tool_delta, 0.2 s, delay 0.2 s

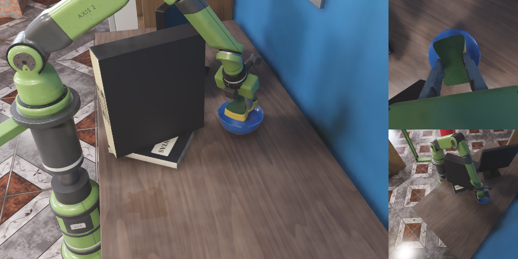R 139 644 886, 23 91 35, 83 1 -56, 42. Camera 740, 0 64 77, 100 0 0

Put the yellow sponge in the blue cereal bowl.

R499496504500500499498
